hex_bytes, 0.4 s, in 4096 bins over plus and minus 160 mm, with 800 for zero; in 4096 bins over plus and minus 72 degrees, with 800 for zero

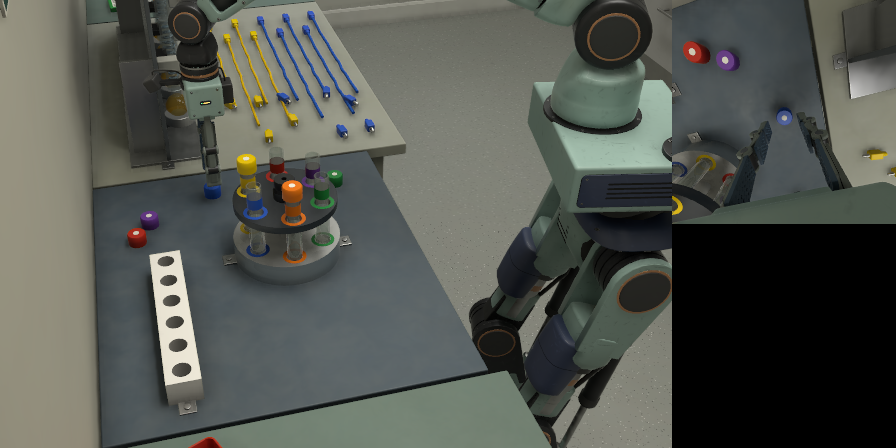R -229 791 1245, 0 100 -1, -26 1 97, 47. Camera 853, 0 59 80, 100 1 0

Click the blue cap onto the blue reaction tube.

80880882F800800800A7E
